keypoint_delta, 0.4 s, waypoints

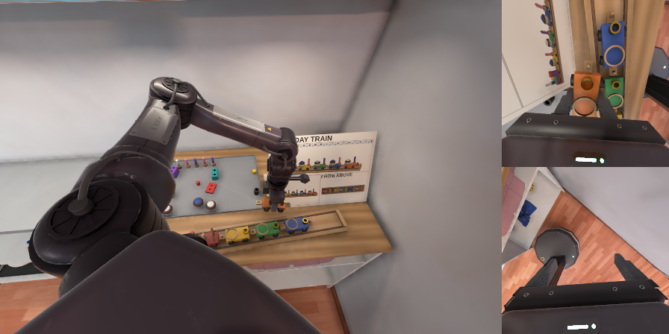R 408 448 -167, 0 100 0, 74 0 -67, 110. L 84 624 380, -1 100 0, -6 0 -100, 43. Base. Head 42 48. Camera 720, 0 74 67, 100 0 0

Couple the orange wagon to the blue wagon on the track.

R500500500 L640500467510500509492500489 B500500500
